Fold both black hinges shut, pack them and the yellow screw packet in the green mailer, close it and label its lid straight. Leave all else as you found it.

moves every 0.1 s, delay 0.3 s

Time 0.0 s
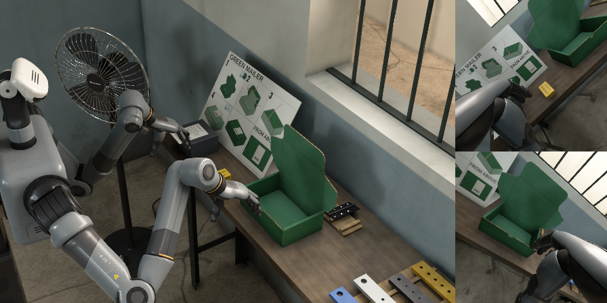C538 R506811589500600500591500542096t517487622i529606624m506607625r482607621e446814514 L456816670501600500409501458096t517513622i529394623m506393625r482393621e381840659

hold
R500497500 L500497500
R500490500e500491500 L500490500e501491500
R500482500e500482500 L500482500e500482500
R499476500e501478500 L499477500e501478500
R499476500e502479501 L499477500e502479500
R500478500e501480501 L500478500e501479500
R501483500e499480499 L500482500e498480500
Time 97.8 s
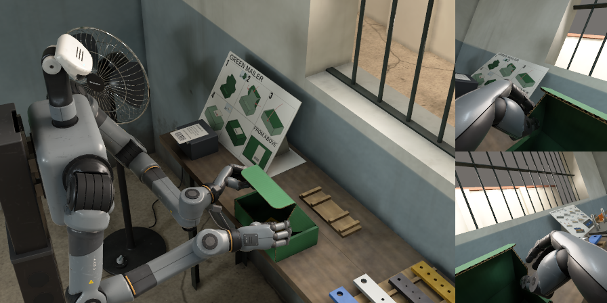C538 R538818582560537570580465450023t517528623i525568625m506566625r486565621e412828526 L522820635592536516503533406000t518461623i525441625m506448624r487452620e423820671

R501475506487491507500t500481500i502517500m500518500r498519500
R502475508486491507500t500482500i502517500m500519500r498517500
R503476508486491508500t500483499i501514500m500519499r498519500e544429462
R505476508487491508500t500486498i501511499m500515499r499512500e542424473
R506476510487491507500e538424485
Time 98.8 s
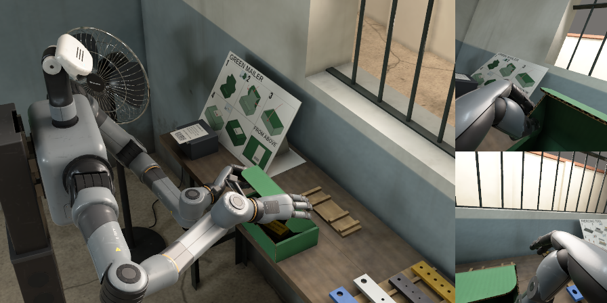C538 R542798581525578557596472496096t517488622i529605624m506607624r482606621e448768483 L522820635592536516503533406000t518462623i524442625m506449624r487452620e423820671

R502492524487491508500e532512518
R500494526488491508500e534514522
R500496526488491507500
R499497526487491507500
R498498526487490508500 Lt497488496m500501499
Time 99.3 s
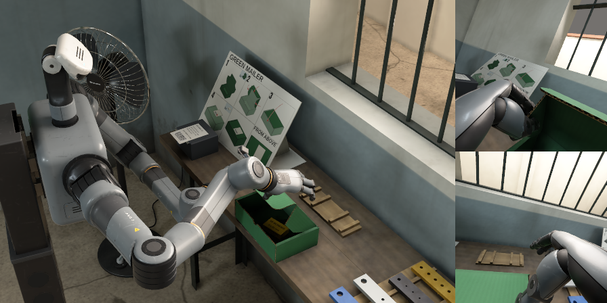C538 R543793591505592539598487517096t517487622i529606623m506607624r482607621e464758491 L522820635592536516503533406000t518462623i524442625m506449624r487452620e423820671

R498500526488490508500
R498503526488491507500
R498505525487491507500
R498508524488491507500
R499512522488491507500
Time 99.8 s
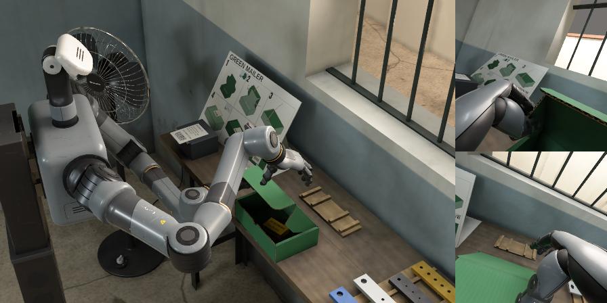C538 R541792605486598515593508536096t517487622i529606623m506607624r482607621e482763507 L522820635592536516503533406000t517462623i524442625m506449624r487452620e423820671

R500517518488491507500
R501518514489492506500
R501511508493495504500
R501503503
L501504500
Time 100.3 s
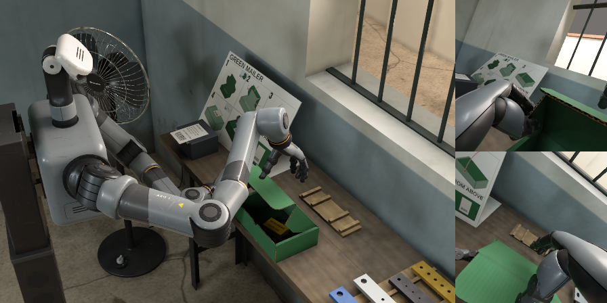C538 R540798615472595487583530547096t517487622i529606623m506607624r482607621e493764527 L522820635592536516503533406000t517462623i524442625m506449624r487452620e423820671

Li499515494m500500501
hold
hold
R502501500
R502502500
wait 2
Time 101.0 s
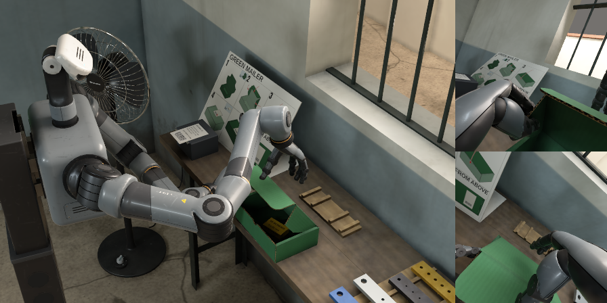C538 R540800617471594483581534548096t517487622i529606623m506607624r482607621e495764532 L522821635592536516503533406000t517462623i524442625m506449625r487452620e423820671

hold
R496510495498500503500t500504501i500496501m500495500r500495500 Lt499480492i498521490m500503498r500501500
R491519491497500506500t500508502m500497500 Lt499481493i498518492
R490522489496500506500t500501500i500499500r500498500 L500504502t500493498i499506498m500501500
R491520489496500506500t500501500i500499500m500498500r500499500 L499503504t500501500i500499500m500499500r500499500
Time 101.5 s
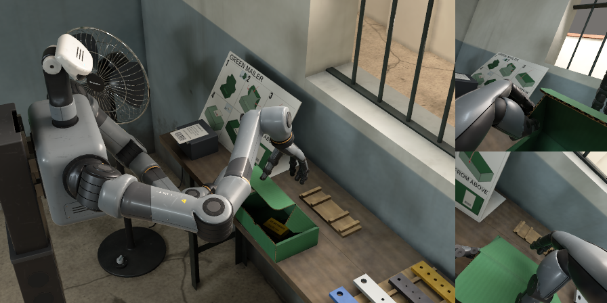C538 R540801616470594483581534548096t517487622i529606623m506607624r482607621e495764532 L522821635592536516503533406000t517462623i524442625m506449625r487452620e423820671

R494512494t500499500 L500503504501501501500t500502500i500498500m500498500r500498500
R498504499 Lt499502500i500498500m500497500r500496500
Ri500499501 Lt499502500i500497500m500496501r500496500
Ri500499501 L498501501t499505500i501495500m500492501r499492500
L493499497t499509499i501493500m500487500r499491500
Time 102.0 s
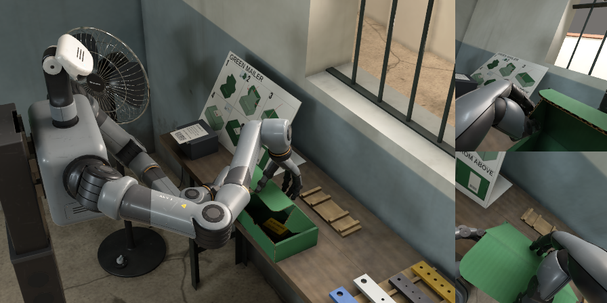C538 R535810611462590478577544545096t517491623i529603624m506603624r482603621e494768530 L522821635592536515502533406004t518465624i525441625m506448624r487451620e422820671

R499501500 L486497493t499509499r499491500e497502501
Ri500498501m500499501 L480496489t499505500i500497500r499490501e495503501
Rm500498500r500499500 L476495491t500501500r499492501e490505501
R499504499502500498500t500505501r501494500 L472496508503502504500i500499499m500498500r499494501e473511511
R498507499503500495500t500508502i500497501m500497500e496501489 L469498528506504508500i500499500e456513523
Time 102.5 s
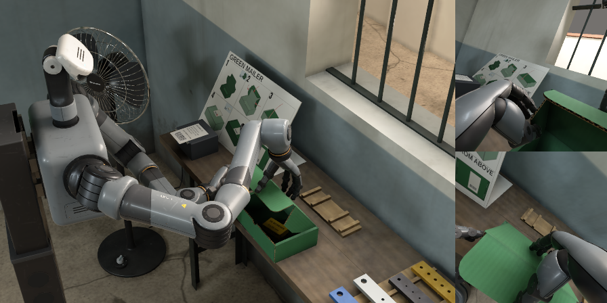C538 R535810612462590478578544545096t517491623i529602625m506603624r482603621e494768530 L517821634592536515502534406024t517474623i525434625m506435624r486440620e421821672

R497509500503500493500t500508502 L466500536510504508500i500499500e455506531
R497509500504500493500i500497501 L465503535513502508500r500499500e463497535
R499511499504500494500t501505501i500496501m500497500r500498500 L467507534514501508500e468490537
R500512499504500493500 L469508534514501508500e469486538
R499512499504500493500 L469507535514502508500e468481537
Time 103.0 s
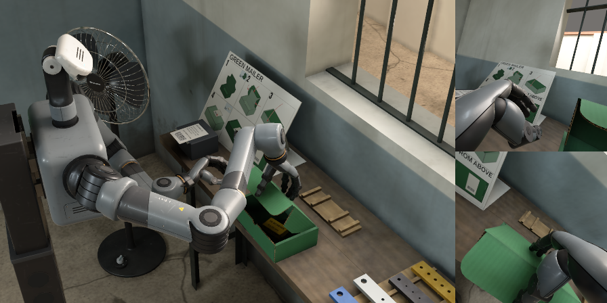C538 R535812612470594482581535547089t516495624i529601625m506600624r483597621e493768526 L500820644588544515493544410026t517474623i525433625m506432624r486433621e405825681

R498511499504500493500 L468507535514502508500e467477536
R499512499504500493500t500505501i500498500r500499500 L467507535514502508500e467472535
R500512500504500494500i500498500 L467506535514503508500e467466533
R500511500504500494500 L468506535514503508500e467461530
R500511500504500494500 L468506534513503508500e469457527
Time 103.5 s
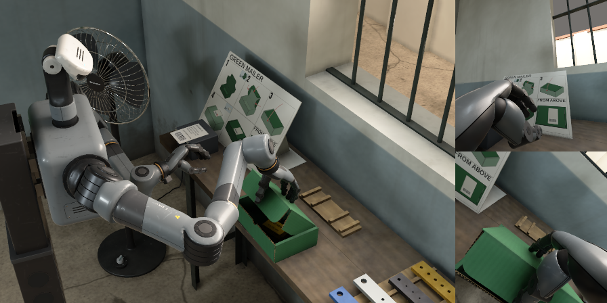C538 R535817611484598490585519550085t517496624i528598626m506598624r483595621e489771519 L482824663581552525481564426026t517474623i525433625m506432624r486432621e387816702

R500511499503501494500 L466506534513504508500e471451524
R500509499503500494500 L466506534513504508500e474448520
R500508500503500494500 L467505534514504508500
R500508500503500494500 L468506534514504509500
R499509499503500495500i500499500 L470508536513505509500
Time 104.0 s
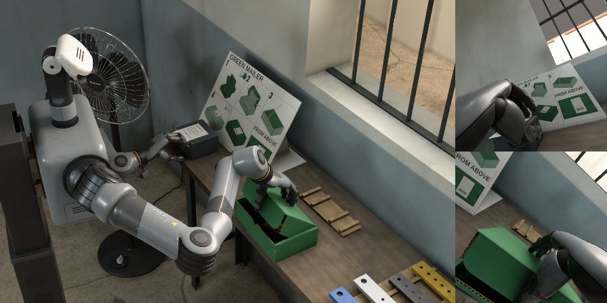C538 R535822611495600497586506550084t516497624i528597626m506598624r483594621e485774515 L463827683575557533466577446026t517474623i525433625m506432624r486432621e369793718

R498509498503500495500 L473508535512505508500
R499509499503500496500 L484505521507503505500
R499509499502500497500m500499500 L496502507
R499508498502500497500
R499508499502500497500i500498500
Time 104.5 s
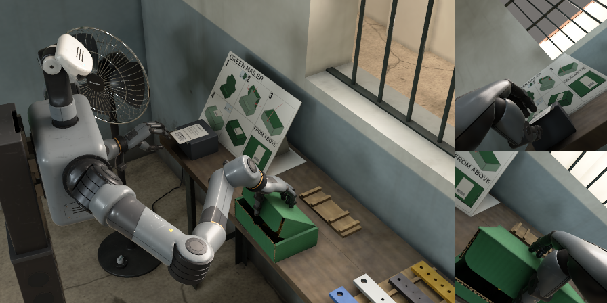C538 R534824611505600503586494550084t516497624i528598625m506598624r483594621e482777511 L446831701570559541450581470026t517474623i525433625m506432624r486432621e360764723

R498508499
R498508498499500501500t501503500
R497507498498500503500t500501500i500499500m500499500
R496507497498500504500t500499500i500499501m500499500r500500501
R495506497498500504500t500499500i500500501m500499500r500501500
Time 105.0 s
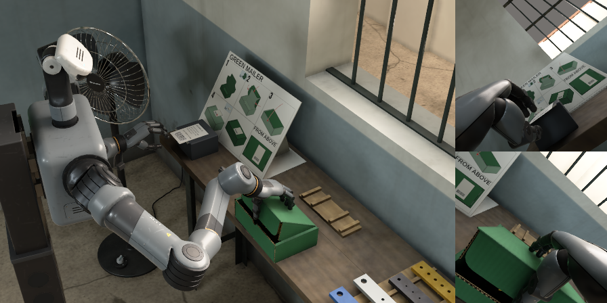C538 R534826611511599506586487550085t516497624i528598625m506598624r483595621e479779508 L446831702570559541449581470026t517474623i525433625m506432624r486432621e359762723

R495506497498500504500t500500501i500498501m500500501r500501500 L500500500
R495506497498500504500i500499501
R495506497497500504500m500497501
R495506497497500505500t500503501i500496501
R495506497497500505500m500493501
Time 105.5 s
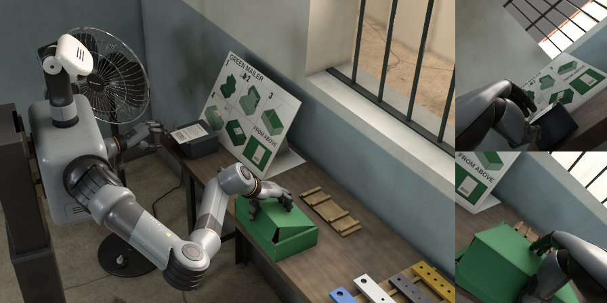C538 R532828610507600504586492550095t516492623i529603624m506603624r483598621e479779508 L446831702570559541449581470026t517474623i525433625m506432624r486432621e359762723

R495507497497500506500t500503501i499495502m500492501
R496508497497500506500i500495502m500492501
R498508498497500505500m500492501
Rt500500499i500497500m500493501r500498500
R498497499t500505499i499494499m500490501r501493500
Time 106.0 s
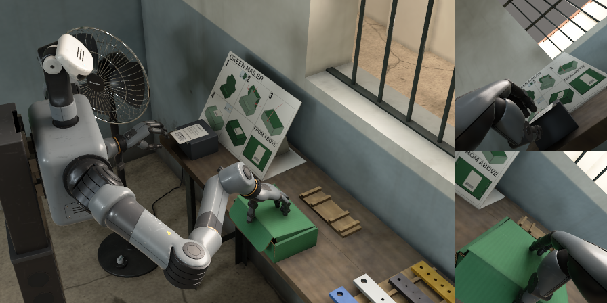C538 R529829608500600500586500551091t517495624i529601625m506604624r483597621e480778508 L446831702570559541449581470026t517474623i525433625m506432624r486432621e359762723

R500488498499499502500t500509499i499493499m500486501r501489500
R510480496499493502500t500510499m500488500r501489500
R518479493497486503500t500512500i499494499m500488500r501489500e505476498
R525483491497482503500t500501500i499490499m500488500r501489500
R528488489497482502500t500498500i499490499m500488500r501488500
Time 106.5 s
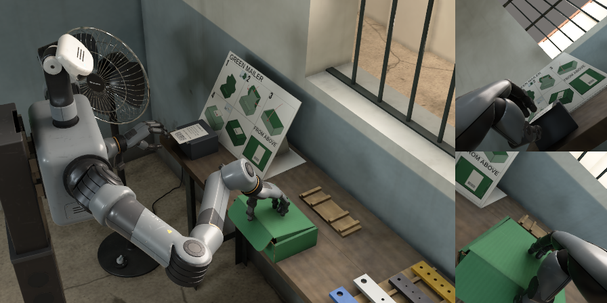C538 R529827608497600498585504553074t517502624i528592625m506592625r484589621e481777509 L446831702570559541449581470026t517474623i525433625m506432624r486432621e359762723

R529491488498482502500i499489500m500488500r501488500
R529493488498482502500i499488500m500489500r500494500
R529494489497482502500i499488500m500495500r500494500
R529495489497482502500t500503500i500499500m500499500r500498500
R527501489497482502500t500513500i500498499m500498499r500497500
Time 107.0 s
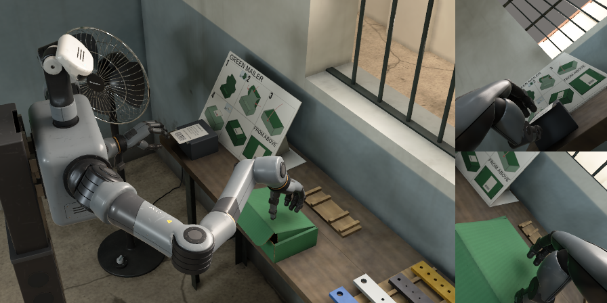C538 R543819602494599491563511577056t517504623i526578625m506574625r485572621e483767509 L446831702570559541449581470026t517474623i525433625m506432624r486432621e359762723

R524508490497483502500t500505500i500498500m500498500
R515507494498490501500t500507500
Rt500508500
Rt500514500i500498500m500499500
Rt500507500i500497500m500498500
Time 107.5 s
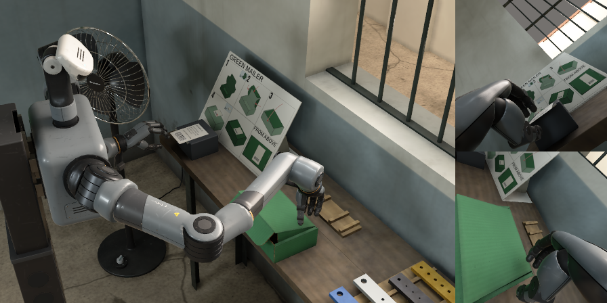C538 R558820596493599484534517592041t517511623i526570624m506568624r486568621e489767519 L446831702569559541449581470026t517474623i525433625m506432624r486432621e359762723

Rt501517497i499489498m500494498
Rt500503500i500500501m500501500
Rt500506500i500499500m500499500 L501500500
Rt499497501i501506501m500503501 L501500500
Rt500499501i500503500
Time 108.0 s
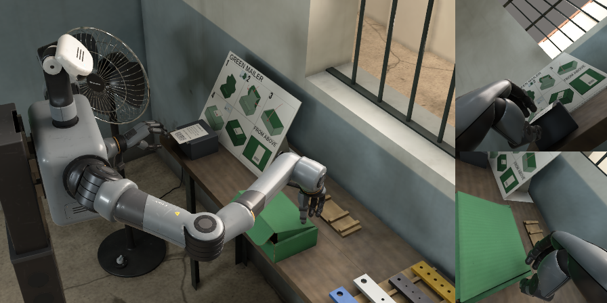C538 R558820596494598484534517593020t517527622i525563624m506565624r486567621e490767520 L446831702570559541449581470026t517474623i525433625m506432624r486432621e359762723

hold
hold
R499495501500502500500t500495500i500505500m500506500r499506500 L508489484500503495500t500504500i500496500m500496500r500496500
R497491503499505501500t500489500i501511500m500511500r499510500 L517480469500506491500
R496490504499507501500t500484500i501515500m500516500r499514500 L523482463500506491500
R496491504499507501500t500482500i502517500m500517500r499516500 L526489463500505491500e513539498
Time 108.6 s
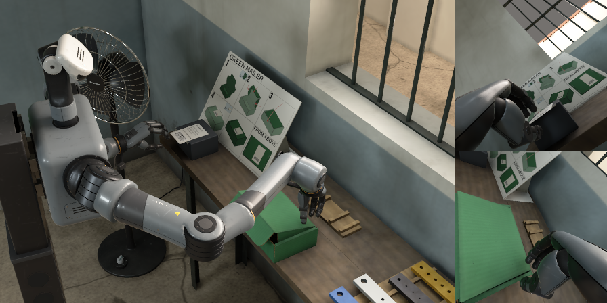C538 R558820596494598484534517593025t517526624i525568625m506567625r486567621e490767520 L446831702570559541449581470026t517474623i525433625m506432624r486432621e359762723

R496491504498506501500t500481500i502518500m500518500r498519500 L529497463500505491500
R496491504498506501500t500482500i501515500m500518500r498517499 L530505463500505492500
R494492506499506501500t500483498i501514500m500518500r499516499 L529510462501504493500
R494492506499507501500t500487498i501510500m500513500r499513500 L527512461501503494500
R494493505499507502500i501507499r499509500 L525512459501502495500e527545478
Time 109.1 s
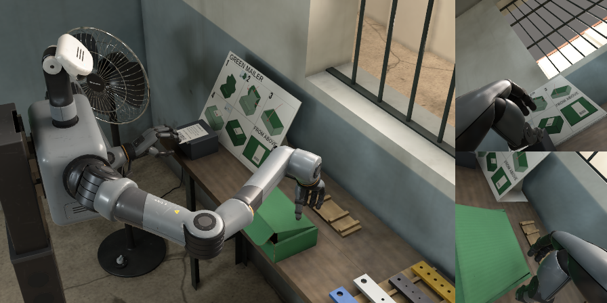C538 R556815598491598482544520588066t517506624i527588625m506588625r484587622e490765520 L459824682582546534461589475033t517478623i526429625m506428624r485428621e365780722

R493493506499506502500i500504499 L523510458502502495500e529540475
R494493506499506501500 L521509457502501496500e527537471
R494493506499506501500 L520507456502500496500e526534468
R493494506499506501500 L519504454503499497500e526530465
R493494506499506501500 L519502454503498498500e526526462
